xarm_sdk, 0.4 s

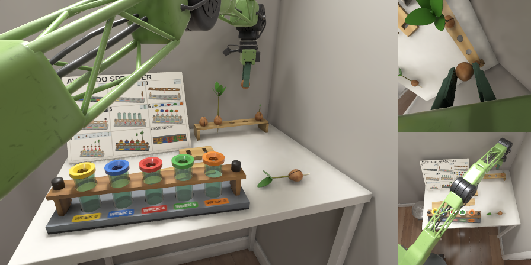R 1161 -41 207, 0 0 -100, 94 35 0, 34. Base. Camera 261 -266 402, 83 40 -40, 43 -90 -1
arm.set_servo_cartesian([1160.7, -40.8, 206.6, 179.8, 0.2, 110.2])
arm.set_gripper_position(279)
base.move(0.0, 0.0, 0.0)

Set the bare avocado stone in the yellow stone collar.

arm.set_servo_cartesian([1091.7, -17.9, 226.9, 180.2, 0.3, 110.8])
arm.set_gripper_position(187)
base.move(-0.2, 0.0, 0.0)
